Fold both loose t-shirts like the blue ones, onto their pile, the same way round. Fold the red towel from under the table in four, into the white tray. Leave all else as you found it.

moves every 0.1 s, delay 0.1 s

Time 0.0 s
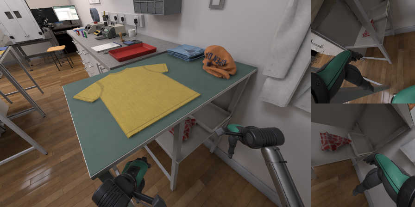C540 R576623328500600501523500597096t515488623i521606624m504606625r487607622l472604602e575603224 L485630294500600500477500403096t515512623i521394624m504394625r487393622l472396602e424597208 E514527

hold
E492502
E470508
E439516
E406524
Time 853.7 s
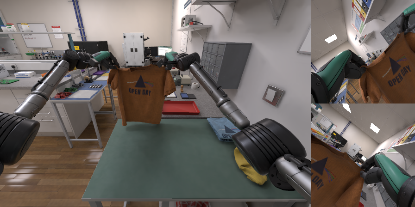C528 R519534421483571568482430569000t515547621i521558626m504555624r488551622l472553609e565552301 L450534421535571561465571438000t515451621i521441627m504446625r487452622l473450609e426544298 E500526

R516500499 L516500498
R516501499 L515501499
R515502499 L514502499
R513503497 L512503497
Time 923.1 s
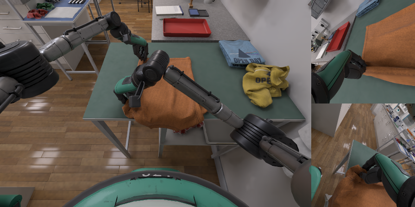C556 R478598319500600500405500531000t514542623i517558626m504555625r487548622l473550610e573583281 L484602391500600500415500447000t516450621i522441626m505449623r487450622l473448609e434544303 E500552

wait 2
R499499500 L499499500
R497499500t504521491i503482493m500493497r500502500l500502500 L497498500t502486493i498516494m500502499r500499500l500498500
R496497499t502505498i503493497m500501499r500507500l498509501 L495495500t501503500i498505497m499494501r500492500l499492500
R496493500t500486501i503511500m500511500r500517500l498518500 L494493499t500522503i499492499m499483502r500484501l499484500e493494499
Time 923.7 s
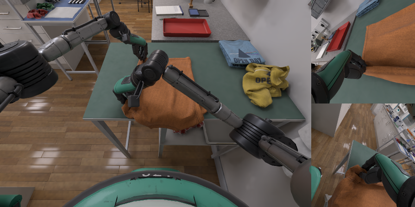C556 R477598319500600500405500531000t516542623i521558626m504555625r487551622l472553610e572583282 L483601391500600500415500447000t515451621i522441626m504448623r487448621l473445609e433544303 E500552

R494487503500502500500t499476501i500516499m501514499r500519500l500522500 L493491499501500499500t500531504i499485500m500478503r500480501l499482501
R491482507500504500500t499472501i500518499m500520500r500520500l501518499 L491490498501500497500t500531503i500482500m500484501r500487500
R490479509500504500500t500484500m500513500l501511499e489487515 L489490497501500497500t500515501i500490500m500491500r500491499l501490500
R490479509500504500500t500495500i500505500r500508500l501505499e492482518 L489489498502500497500t500503500i500497500r500495499l501494499
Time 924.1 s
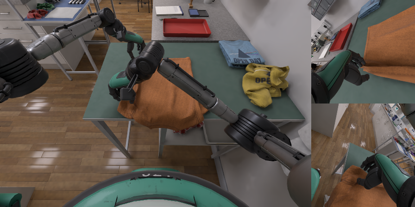C556 R474591321500600500406500535044t515516624i521575625m504575625r487574622l472576610e567579286 L479597391503600502415503447042t515483624i521425625m504427625r487429622l472427610e427542302 E500552

R490479509500505500500t500501500e491484515 L489488498502500497500i500501500
R491480508500505500500l500501500e489488511 L490490498501500498500
R495488505 L494494498
hold
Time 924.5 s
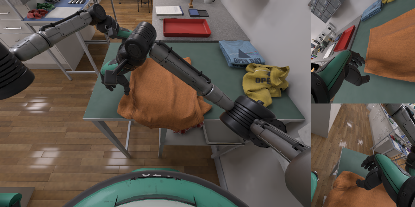C556 R471584324500600500409500540045t515517624i521577626m504577625r487577622l472579609e564574291 L476593390506600504416507447041t515481624i521425625m504425625r487425621l472423609e422542300 E500552

L501499500
hold
R500502499t500503500i500497500m500498500r500497500l500497500 L501501500t500498500i500502500m500502500r500502500l500502500
R498513494500495500500i500498500m500500501 L500506500t500496500i500501500m500501500
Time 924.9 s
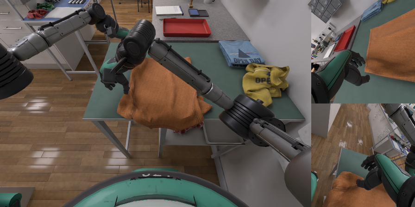C556 R470584324500600500409500541044t515517624i521576626m504576625r487577622l472578609e564574291 L476593390506600504415507447040t515481624i521426625m504426625r487425621l472423609e422542300 E500552

R496525489500490500500t501510499i500495499m500498500 L500512500499500501500t500491499i500503500m500502500
R496531487500489500500t500500501i500499500m500501500 L501515500499500502500t500499500i500501500
R496530488500490500500t500506499i500496499m500497499 L501515501499500502500
R498523492500493500500t499497500i500501500m500498500 L501512500
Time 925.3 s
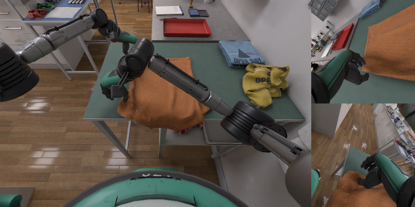C556 R469594320500600500404500528037t515522624i521573625m504576625r487574622l472576609e565577288 L476598390504600502415505447033t515476624i521428625m504428625r487427621l472425609e424543301 E500552

R499515497 L501509500
R500511499 L500508500
R500511500 L500508500t500501500
R500512500 L500508500
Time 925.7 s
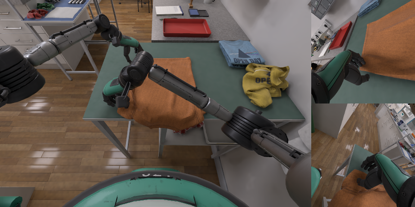C556 R468601319500600500403500524038t515521624i521573625m504574625r487574622l472576609e566580286 L476603390503600502415504447035t515478624i521428625m504428625r487427621l472425609e426545301 E500552

R500511500 L500508500
hold
L500503499
R500502500
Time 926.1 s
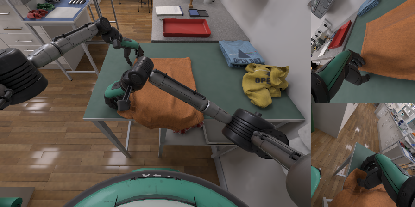C556 R468604319500600500403500524038t514521624i521574625m504574625r487574622l472576609e566581285 L476605391503600502415504447036t515479624i521428625m504428625r487427621l472425609e427546301 E500552

Rt501500501
hold
Rt501501500i500498500m500498500r500498500l500498500 Lt500498500i500502500m500502500r500502500l500502500
Rt501503500i500499500m500499500r500494500l500494500 Lt501496500i500501500m500501500r500506500l500506500
Rt501508499i500496500m500498500 Lt501491499i500504500m500502500
Rt501500500i500501500m500501500r500499500l500499500 Lt501485497i500506499m500503499l500504500
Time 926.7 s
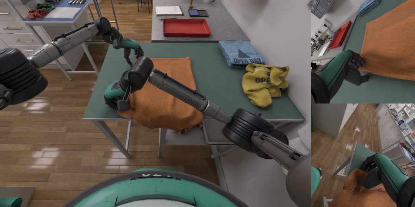C556 R468604319500600500403500524036t514521624i521572625m504572625r487570622l472572609e566581285 L476604391503600502415504447034t515478624i521429625m504429625r487431621l472429609e426546301 E500552

R500502501t501506499i500498500m500498500r500498500l500498500 Lt501487497r500502500l500502500
Rt501499500r500501500l500501500 Lt501489497i500506499m500505499r500503500l500503500
Rt501504500m500499500r500498500l500498500 L499502500t500499500i500502500m500503500l500503500
Rt501512498i500495499m500498499r500498500 Lt500502501r500502500
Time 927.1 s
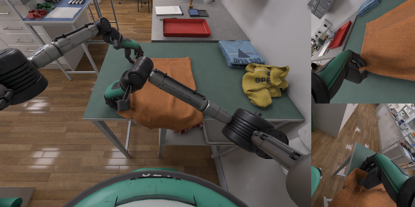C556 R468604319501600500403500524033t515522624i521570625m504571625r487569622l472571609e566581285 L476605391504600502415504447015t516464621i521434624m504433624r487435621l472433609e426547301 E500552

Rt502520496i500492499m500496499l500498500 Lt499504502r500502500l500502500
Rt500502500i500501500m500500501r500499500 Lt500504501r500502500l500502500
Rt500504499i500499500m500498500r500497500l500497500 Lt500504501
Rt499491502i500504501m500501501r500503500l500503500 Li500500501m500501501r500501500l500502500
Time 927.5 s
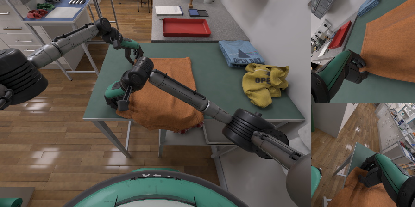C556 R468604319500600500403500524021t516532623i521566624m504569625r487567622l472569609e566581285 L476605391504600502415505447019t515468623i521434625m504433624r487437621l472435609e426547301 E500552

Rt499494502i500500501m500498500r500501500l501501500 Lt500501501
Rt500498501i500501500m500499500r500498500l501498500 Lt500499500i500502500
Rt500505499i500497499m500498499r500495500l500495500 Lm500502500r500501500
Rt500507498i500496499m500498499 L499503500t500499500r500502500l500501500
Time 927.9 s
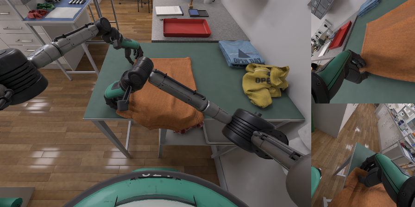C556 R468604319500600500403500524022t515530623i521567625m504567625r487566622l473568609e566581285 L476605391504600503415505447020t516469623i521435625m504433625r487438621l472437609e427547301 E500552

Rt500508498i500496499 Lt500498500
Rt501513497i500494499m500497500 Lt500494499i500504499m500503499
Rt501513496m500497499 Lt500492498i500505499m500504499
Rt501512496i500495499m500496499r500499500l500498500 Lt501488496i500508498m500505499r500501500
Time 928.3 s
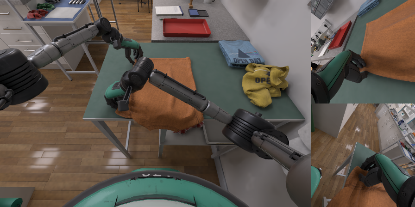C556 R468605319500600500403500524010t516538622i521561624m504565624r487563622l472565609e566581285 L476605391504600503415505447014t516465623i521437625m504435625r487440621l472438609e426547301 E500552

R500500500t501508497i500495499m500496499r500497500l500497500 Lt501489496i500507498m500505499l500501500
Lt501491497i499506498m500505499r500502500l500502500
Rt501506498m500498500 Lt501493498i499505499
Rt501507498i499495499m500498500r500498500l500498500 L499502500r500502500l501502500
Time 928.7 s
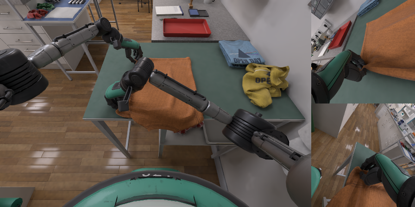C556 R469605319500600500403500524002t516543620i521560624m504561623r487560622l472562609e567581284 L476605391504600502415505447001t516456620i521441624m504440624r487441621l472439609e427547301 E500552

Ri499494499m500498500 Li500506498m501504499
Rt501508498m500497500r500498500l500498500 Lt501492497i500507498r500502500l500502500
Rt501509497i500493498r500498500l500498500 Lm500504499
R500501501i500492498m500497500r500498500
Rt501510496m500497499r500498500l500498500 Lr500501500l500501500
Lt501491497m500504499
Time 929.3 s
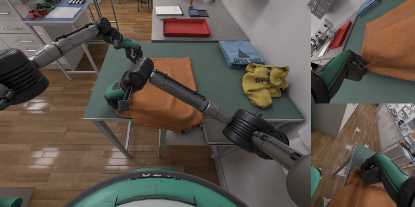C556 R469605319500600500403500524001t516543621i521559625m504558624r487557622l472559609e567581285 L476605391504600502415505447000t516456621i521442624m504442624r487444621l472442609e427547301 E500552

Rt501511496i500491497m500497499r500498500 Lr500501500
Rl501499500 Li500508498r500501500l500501500
Rm500497499 Lt501491496
Rm500496499l500499500 Lt501490496m501504499r500501500l500501500
Rl500499500 Li499508497r500501500l500501500
Rt500512496 Lm500504499
Ri499490497r500499500 Lr500501500
Rl500499500 Lt501489496
Rt500512495m501496499 Li500509497r500501500
R500502500i499489496m501495498r500499500l500499500 Lm501504498l500501500
Rl500499500 Lm501505498
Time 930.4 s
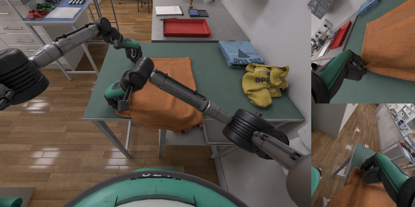C556 R469604319500600500403500524000t517543622i521559625m504557625r487554622l472556609e567581285 L476605391504600503415505447000t516456622i521442625m504442625r487446621l472444609e427547301 E500552

Rt501513495
hold
R501499500 L499502500
R502494500500499501500 L500499499500500500500
R503489501 L501495499
R505486500500499501500 L503493500501500499500r500501500
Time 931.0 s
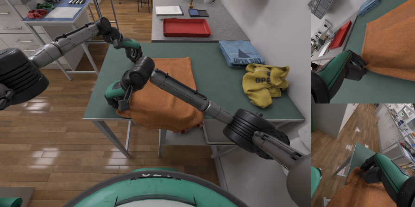C556 R469603319499600500403499523000t517544622i521560625m504557625r487554622l472555609e567581285 L477604391504600503415505447000t516456622i522442625m505443624r487447621l472445609e427546301 E500552

R508486499500499501500 L505492500
R510486499500498501500 L507492499500499499500
R512487500500498501500 L508492500500499499500
R514489499 L509493500501500499500
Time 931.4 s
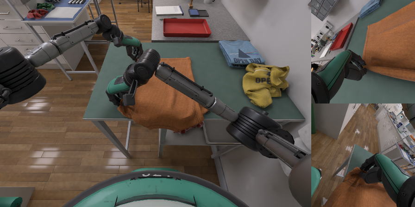C556 R472597319498600500402498522000t517544622i521560625m504557625r487554622l472555609e570580285 L479601391505600503416506447000t516456622i522442625m505444624r487447621l472445609e426546301 E500552

R515490499500499501500 L511494500501500498500e500495501
R516491499500498501500 L512494500
R518492499500498501500 L512495500501499499500
R519493499 L513496500501499499500
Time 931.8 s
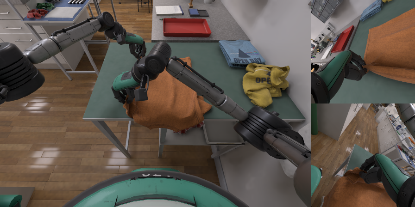C556 R479593318496600501402496519000t517544622i521560625m504557625r487554622l472555609e575579285 L483598391507600504416508446000t516456622i522442625m505444624r487447621l472445609e427544301 E500552

R519495499500499501500 L513497500501500498500
R519496499500498501500 L513497500501500498500
R520498499500498501500 L513498500
R519499499 L514499500501500499500
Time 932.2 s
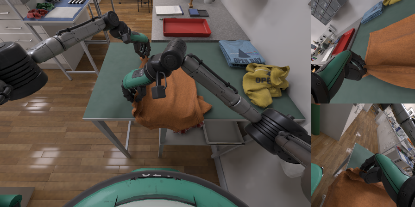C556 R487590318495600501402494517000t517544622i521560625m504557625r487554622l472555609e582578282 L489597391509599506417511446000t516456622i522442625m505444624r487447621l472445609e428544302 E500552

R519501499500499501500 L513501500501499499500
R518503499500498501500 L512502500501499499500
R517505499500498501500 L511502500501500499500
R515506499 L510503500501500498500
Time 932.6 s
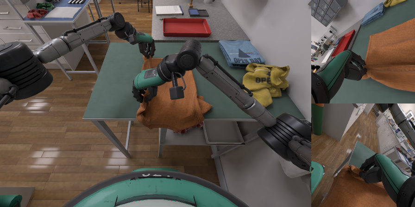C556 R496591318493600501401493515000t517544622i521560625m504557625r487554622l472555609e591578277 L495597391511599507417513445000t516456622i522442625m505444624r487447621l472445609e432545303 E500552

R514507500500499501500 L509504500
R512509500500498501500 L508504500501499499500
R509508499 L506503500
L503502499500500499500
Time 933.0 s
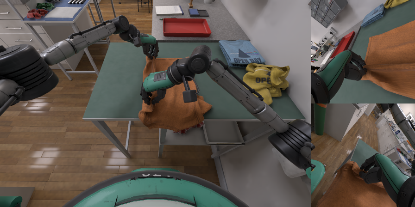C556 R501594317491600501401491513000t517544622i521560625m504557625r487554622l472555609e595578274 L499599391513599509418515445000t516456622i522442625m505444624r487447621l472445609e433546303 E500552

hold
hold
hold
R500500500
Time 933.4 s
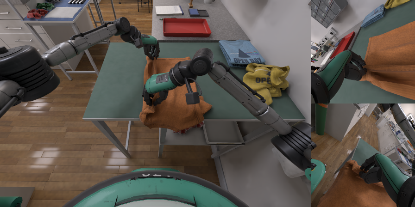C556 R502595317491600501401491512000t517544622i521560625m504557625r487554622l472555609e596578273 L500599391513599509418516445000t516456622i522442625m505444624r487447621l472445609e433546303 E500552

L500500500
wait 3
R504501499500499501500 L503501501501502500500
R507503499 L507502502501504499500
R509504499500499501500 L509502502500504499500
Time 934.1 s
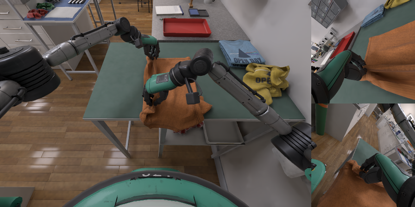C556 R504595317491600501401491512000t517544622i521560625m504557625r487554622l472555609e598578272 L500600392514599509417516447000t516456622i522442625m505444624r487447621l472445609e436547303 E500552

R509503498500499501500 L509502502501504499500
R508504498500499502500 L507503501501503499500
R506507498 L506503501501502498500
R506508498501500502500 L506503501501502498500
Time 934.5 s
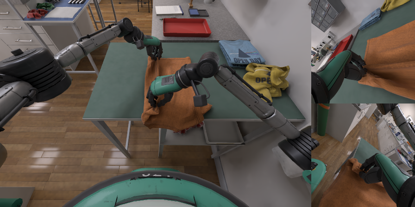C556 R507597317489599501401489510000t517544622i521560625m504557625r487554622l472555609e600578269 L504601392516598509415518451000t516456622i522442625m505444624r487447621l472445609e440548303 E500552

R506506499501500502500 L506504501501502498500
R504504499 L504502500
hold
hold
